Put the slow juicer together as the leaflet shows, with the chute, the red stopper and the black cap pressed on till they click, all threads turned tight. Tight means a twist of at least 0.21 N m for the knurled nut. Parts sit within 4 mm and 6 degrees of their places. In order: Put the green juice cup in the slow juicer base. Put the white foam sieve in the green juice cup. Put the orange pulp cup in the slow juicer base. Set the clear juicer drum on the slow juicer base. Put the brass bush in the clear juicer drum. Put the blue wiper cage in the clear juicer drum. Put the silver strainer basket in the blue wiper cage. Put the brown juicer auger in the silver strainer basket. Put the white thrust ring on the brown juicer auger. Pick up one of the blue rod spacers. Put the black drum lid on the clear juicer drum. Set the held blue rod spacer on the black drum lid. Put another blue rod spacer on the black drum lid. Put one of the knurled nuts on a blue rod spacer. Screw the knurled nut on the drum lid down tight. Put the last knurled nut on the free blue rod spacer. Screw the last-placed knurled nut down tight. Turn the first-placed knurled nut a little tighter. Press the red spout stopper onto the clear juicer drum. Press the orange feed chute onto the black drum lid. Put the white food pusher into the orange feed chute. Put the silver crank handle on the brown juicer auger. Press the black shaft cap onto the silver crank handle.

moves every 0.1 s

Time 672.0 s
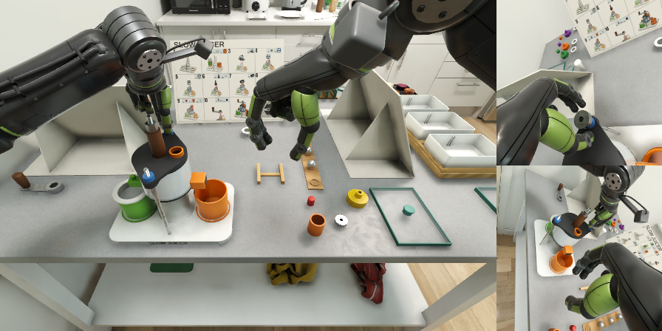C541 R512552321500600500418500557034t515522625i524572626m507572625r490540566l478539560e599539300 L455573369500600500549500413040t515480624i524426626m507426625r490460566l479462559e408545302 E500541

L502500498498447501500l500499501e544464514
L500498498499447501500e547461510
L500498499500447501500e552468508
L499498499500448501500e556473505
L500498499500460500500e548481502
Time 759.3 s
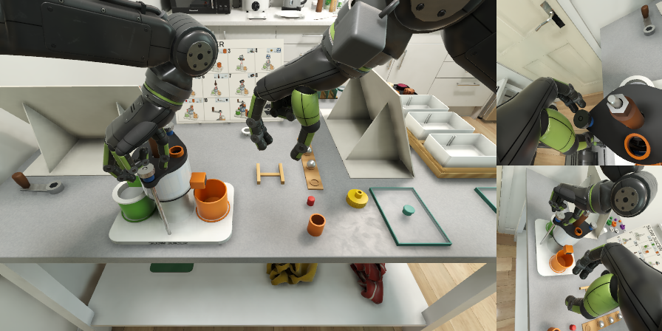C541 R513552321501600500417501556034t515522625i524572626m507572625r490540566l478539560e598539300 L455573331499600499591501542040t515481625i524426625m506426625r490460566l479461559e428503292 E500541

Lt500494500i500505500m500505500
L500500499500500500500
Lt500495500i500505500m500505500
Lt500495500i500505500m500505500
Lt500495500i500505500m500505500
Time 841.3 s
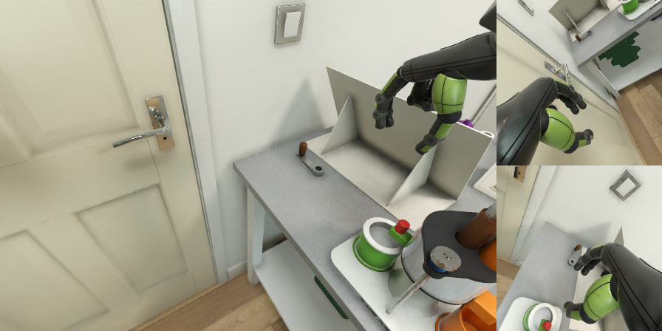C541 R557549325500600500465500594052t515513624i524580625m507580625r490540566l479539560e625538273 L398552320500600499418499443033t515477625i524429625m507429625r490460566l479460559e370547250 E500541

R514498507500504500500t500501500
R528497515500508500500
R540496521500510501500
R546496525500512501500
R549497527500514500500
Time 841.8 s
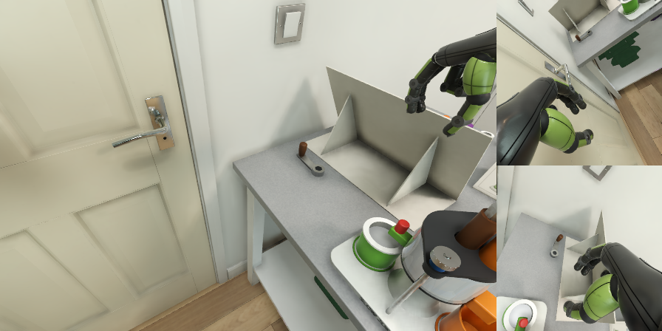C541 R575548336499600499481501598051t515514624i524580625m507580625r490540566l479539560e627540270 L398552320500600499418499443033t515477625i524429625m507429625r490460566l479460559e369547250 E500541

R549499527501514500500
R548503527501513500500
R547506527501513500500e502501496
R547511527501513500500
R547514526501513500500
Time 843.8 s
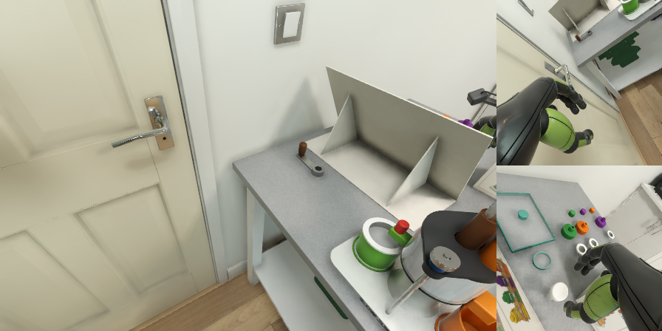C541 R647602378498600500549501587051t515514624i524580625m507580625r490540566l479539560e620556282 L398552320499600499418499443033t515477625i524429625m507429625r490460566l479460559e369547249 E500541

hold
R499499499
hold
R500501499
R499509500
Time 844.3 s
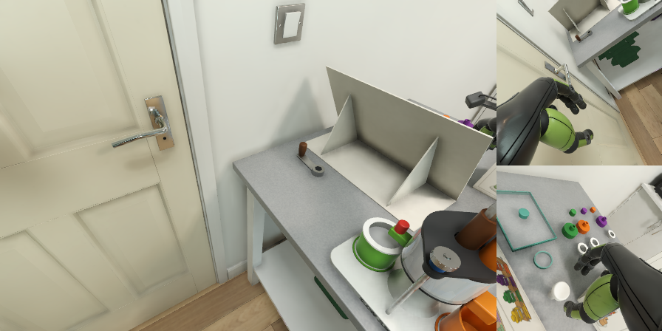C541 R647602378499600500549500587051t515514624i524580625m507580625r490540566l479539560e620557282 L398552320499600499418499443033t515477625i524429625m507429625r490460566l479460559e369547250 E500541

R498518500
R499521499500501500500
R500520499
R500519499
R500516499
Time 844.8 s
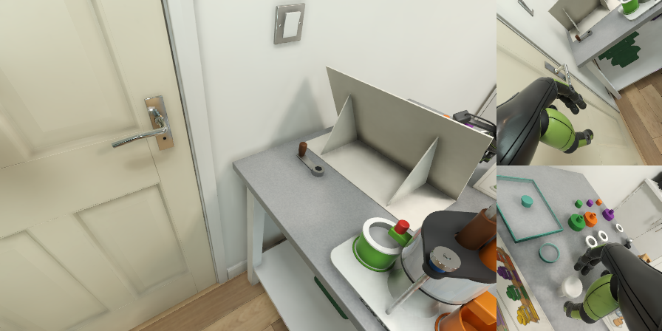C541 R647614378499600500550501587051t515514624i524580625m507580625r490540566l479539560e620561282 L398552320499600499418499443033t515477625i524429625m507429625r490460566l479460559e369547250 E500541

R499508499
R499502499
hold
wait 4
R499498499
hold
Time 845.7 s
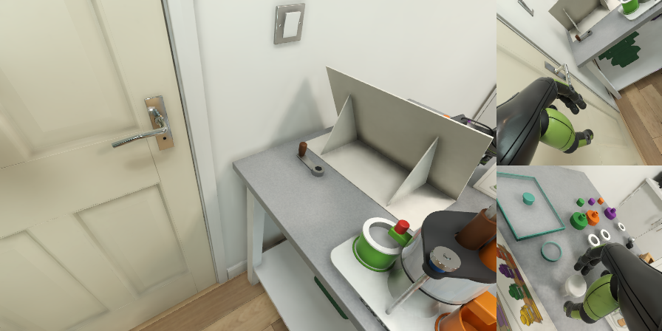C541 R647615378499600500550501587051t515514624i524580625m507580625r490540566l479539560e620562282 L398552320499600499418499443033t515477625i524429625m507429625r490460566l479460559e369547250 E500541

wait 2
Rt500505500i500495500m500495500
hold
Rt500505500i500495500
Rt500504500i500496500m500496500
Rt500504500i500496500m500496500
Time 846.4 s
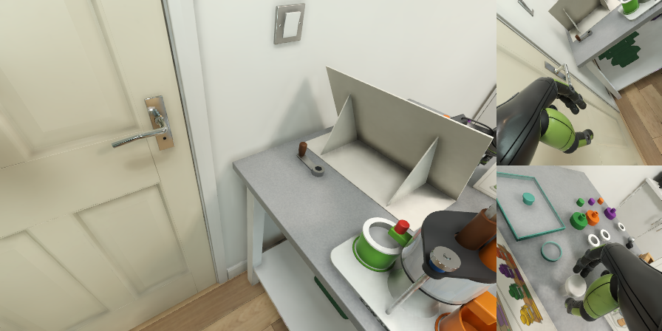C541 R647615378499600500550501587039t515519624i524574625m507574625r490540566l479539560e620562282 L398552320499600499418499443033t515477625i524429625m507429625r490460566l479460559e369547250 E500541

Ri500496500m500496500
Rt500504500i500496500m500496500
Rt500504500i500496500m500496500
Rt500504500i500496500m500496500
Rt500499500i500496500m500501500
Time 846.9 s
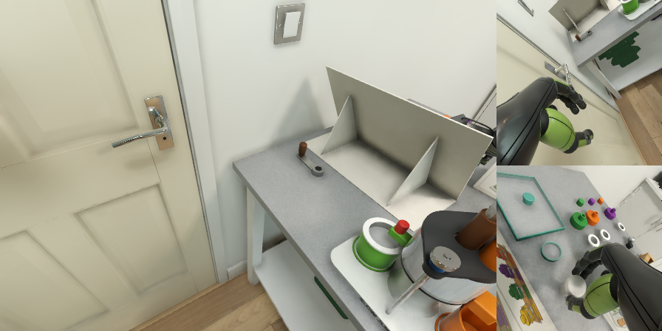C541 R647615378499600500550501587030t515523624i524568625m507569625r490540566l479539560e620562282 L398552320499600499418499443033t515477625i524429625m507429625r490460566l479460559e369547250 E500541

Rt501507498i500498499m500498499l500500499
Rt501515497i499495499m499494498r500500497l500500497
Rl501500497
Rr500500497
Ri499493498m500493498r500500497l501501497
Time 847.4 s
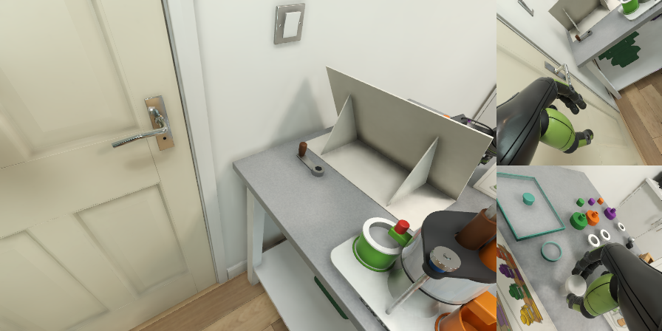C541 R647615378499600500550501587028t515526624i524568626m506569625r490540563l479539557e620562282 L398552320499600499418499443033t515477625i524429625m507429625r490460566l479460559e369547250 E500541

Ri499492498
Rr500500497l500500498
Rt501513497i499493498r500501497l500500498
hold
R500491499 L506499499500498500500
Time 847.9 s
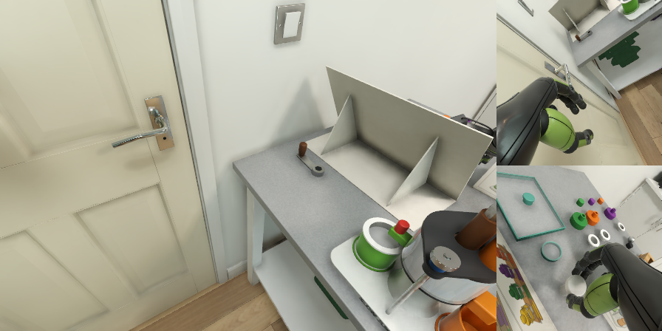C541 R647615378499600500550501587028t515525624i523567625m506569625r490541558l479540553e620562282 L398552320500600499418499443033t515477625i524429625m507429625r490460566l479460559e369547250 E500541

R500476499r500501498l500501498 L518498500500494500500
R500460499e502481500 L529497500500489500500
R500450499 L538496500500486500500
R500445499r500501499l500501499 L543496500501484500500
R499444500 L545496501501484500500
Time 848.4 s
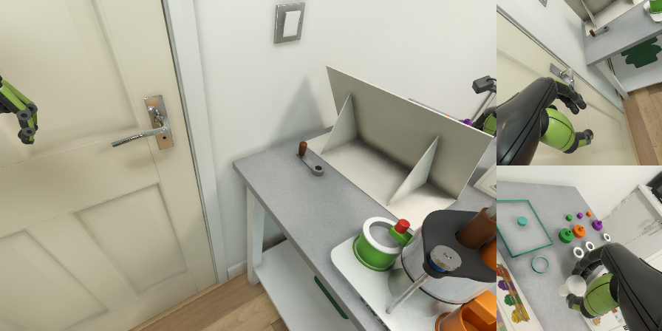C541 R647594378498600501550500586028t515525624i523567625m506569625r490542557l478541551e620553282 L414551321499600499431499427033t515477625i524429625m507429625r490460566l479460559e370546251 E500541

R498444499 L545496501500484500500
R497444498500499500500 L545495501500483499500e507487519
R491446494500497500500 L544496500500483499500e509484521
R481450487500495500500 L542496500501484500500
R471457481500492500500 L536497500501487500500
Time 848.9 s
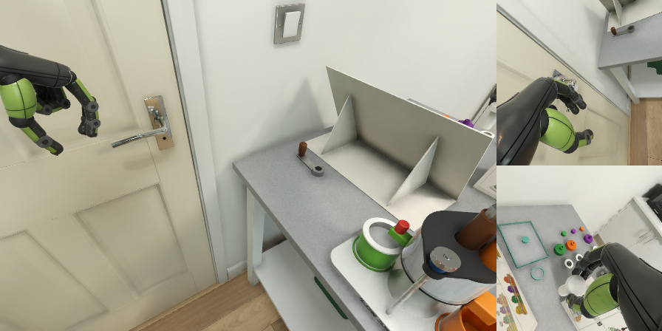C541 R641564375498600501545500589028t515525624i523567625m506569625r490542556l478541551e618542283 L440549322498600500459499409033t515477625i524429625m507429625r490460566l479460559e374539262 E500541

R464466477500490500500t500514496m500493498r499501499 L527497500500490499500
R458473474500488500500t501516495i499492498m500492497 L516498499500493499500
R455476473499487500500t501518495i499491498m500491497 L506499499
R455477473499487501500t501519495e507495487
R455477473500487501500e506494488 L499499499
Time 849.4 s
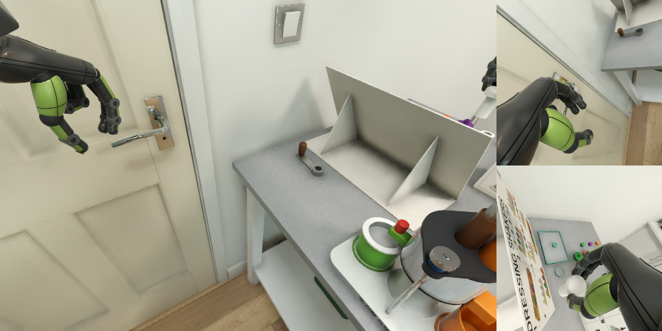C541 R618550362498600500524500597027t514526624i524567625m506569625r490543556l478541551e624540274 L446549322499600500467500406033t515477625i524429625m507429625r490460566l479460559e378536269 E500541

R454478472500487501500
R454478472499488501500
R455479473499487500500
R454482473499487500500
R452486471499487501500
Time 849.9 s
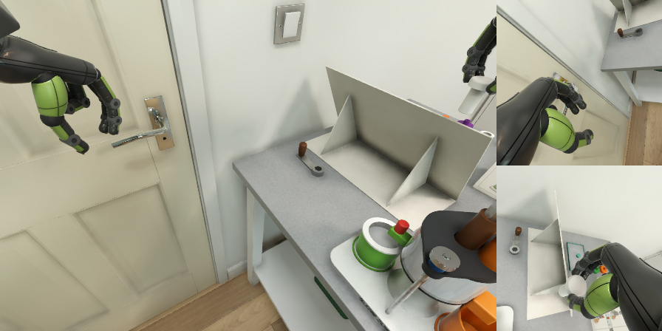C541 R594539347499600500501500600027t514526624i524567625m506569625r490543556l478541551e625538272 L447549322499600500466499406033t515477625i524429625m507429625r490460566l479460559e378536269 E500541

R451490471500486501500e499494499
R451494471500486501500
R451498470499486501500
R452502471499486501500
R453503472499486501500t503518495i499490497m500490497
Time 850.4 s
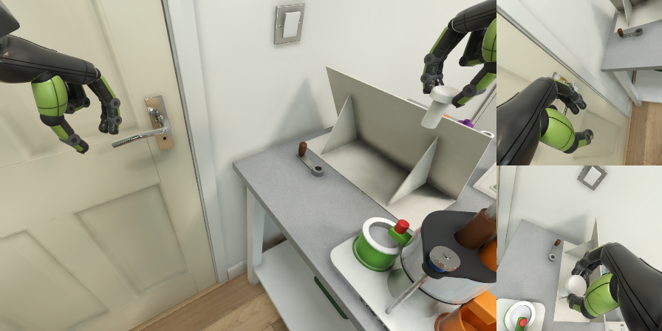C541 R569537332498600500476500597027t514526624i524567625m506569625r490543556l478541551e624536272 L446549323499600500466500406033t515477625i524429625m507429625r490460566l479460559e378536269 E500541

R458503475499488501500
R467503480499491501500
R479502487500494501500
hold
hold
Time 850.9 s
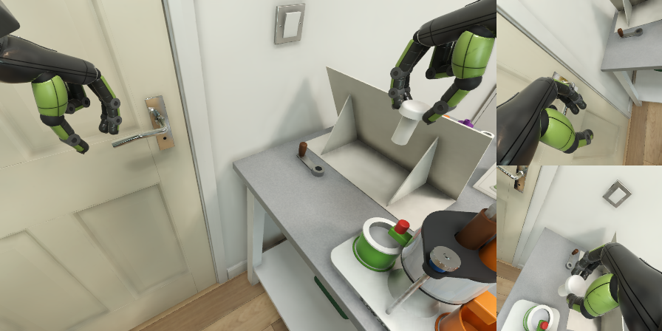C541 R557538325498600499465500593027t515525624i524567625m506568625r490543556l478541551e622535275 L447549323499600500466500406033t515477625i524429625m507429625r490460566l479460559e378536269 E500541

R500499498
R500499498
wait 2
L499500498
hold
L499499499
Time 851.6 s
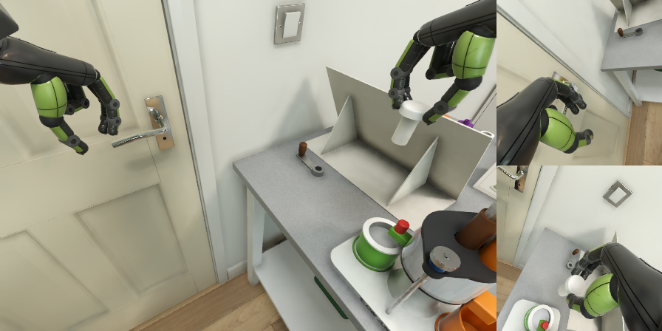C541 R557538325497600499465500593027t515525624i524567625m506568625r490543556l478541551e622535275 L446549322499600500466500406033t515477625i524429625m507429625r490460566l479460559e378536269 E500541

hold
hold
hold
B500500496
B499501490
B499502482
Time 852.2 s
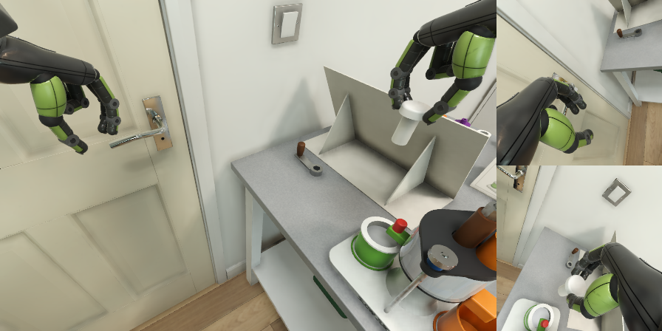C541 R557539325497600499465500594027t515525624i524567625m506568625r490543556l478541551e622535275 L446549322499600500466500406033t515477625i524429625m507429625r490460566l479460559e378536268 E500541

B498503474
B498504467
B497505460
B497505454
B496506447
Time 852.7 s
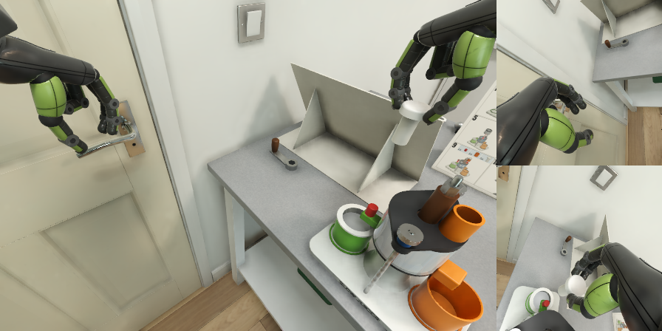C541 R557538325497600499465500593027t515525624i524567625m506568625r490543556l478541551e622535275 L446549322499600500466500406033t515477625i524429625m507429625r490460566l479460559e378536268 E500541

B496507442
B496507436
B496508432
B495508428
B495509424
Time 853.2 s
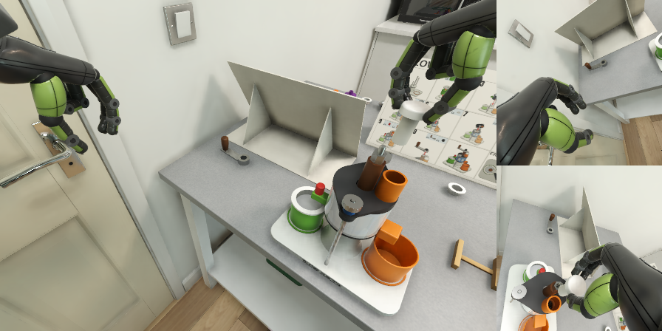C541 R557539325497600499465500593027t515525624i524567625m506568625r490543556l478541551e622535275 L446549322499600500466499406033t515477625i524429625m507429625r490460566l479460559e378536268 E500541

B495509421
B495509419
B494509418
B494510416
B495510416
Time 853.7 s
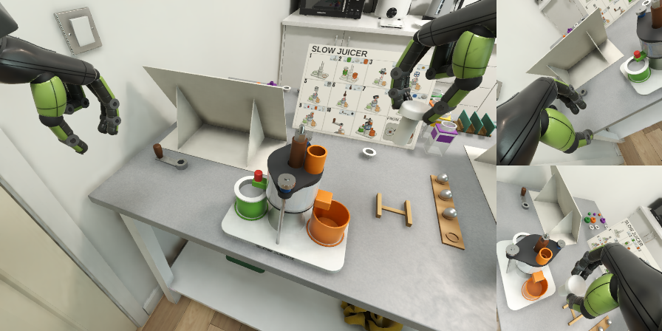C541 R557539325497600499465500593027t515525624i524567625m506568625r490543556l478541551e622535275 L446549322499600500466499406033t515477625i524429625m507429625r490460566l479460559e377536268 E500541

B495510417
B495510418
B495509420
B495509423
B495508426
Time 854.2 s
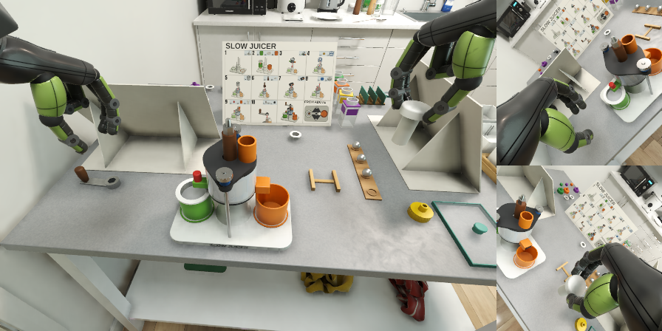C541 R557539325497600499465500593027t515525624i524567625m506568625r490543556l478541551e622535275 L446549322499600500466499406033t515477625i524429625m507429625r490460566l479460559e378536269 E500541

B495508429
B495508434
B496507439
L500499498500500500500 B497506445
B497506451
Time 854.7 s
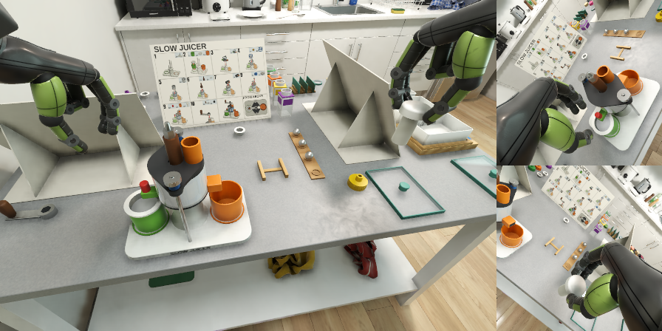C541 R557538325497600499465500593027t515525624i524567625m506568625r490543556l478541551e622535275 L446549322499600500466499406033t515477625i524429625m507429625r490460566l479460559e378536269 E500541

B497505457
B497504463
L500499499 B498503470
B498502478
B499502486
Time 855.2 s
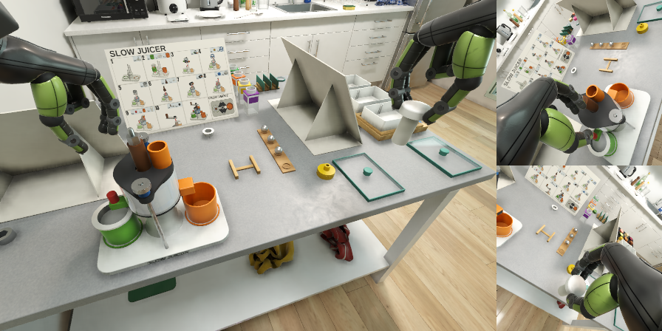C541 R557538325497600499465500593027t515525624i524567625m506568625r490543556l478541551e622535275 L446549322499600500466499406033t515477625i524429625m507429625r490460566l479460559e378536269 E500541

B500501493
hold
hold
hold
hold
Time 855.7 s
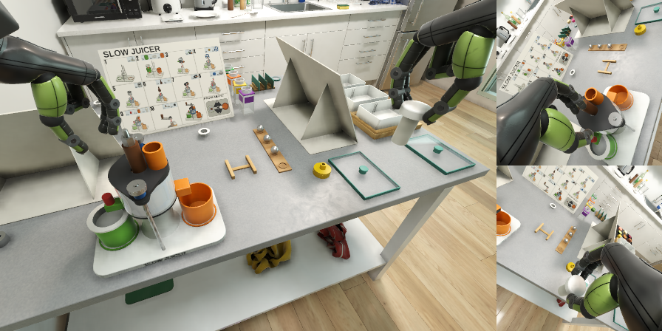C541 R557539325497600499465500593027t515525624i524567625m506568625r490543556l478541551e622535275 L446549322499600500466499406033t515477625i524429625m507429625r490460566l479460559e378536269 E500541

R486501501 L486500495500504500500
R471503504 L471501492500509500500
R458505506 L458502490500513500500
R451505508 L451502488500515500500
R449506509 L449502487500516500500
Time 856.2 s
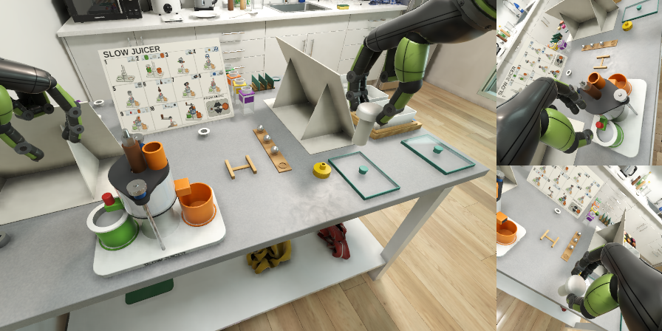C541 R541541328497600499464500593027t515525624i524567625m506568625r490543556l478541551e613531285 L430550319499600500450499413033t515477625i524429625m507429625r490460566l479460559e371543256 E500541

R449507508e466487527 L449502487500516500500
R450507508e464487525 L450501487500516500500
R451506508 L451501487500516500500
R451506508 L452501487500516501500
R451507509500500500500 L455502488500515501500
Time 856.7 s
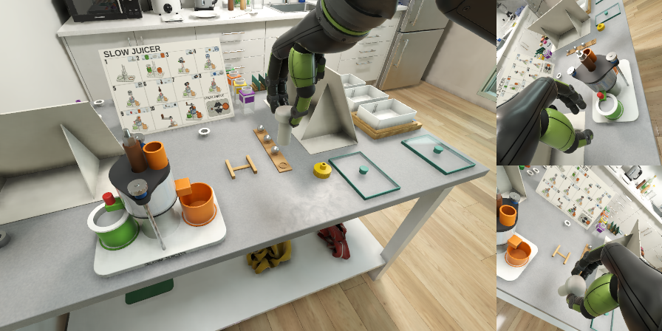C541 R513545333498600499464500593027t515525624i524567625m506568625r490543556l478541551e593525299 L403552312500600500427500432033t515477625i524429625m507429625r490460566l479460559e368549242 E500541

R450507509 L464501491500513501500
R450506508501500500500 L475501493500509501500
R451506508e454493511 L487499496500505501500
R452506508e454494508
R451506508e452497506 L502498498
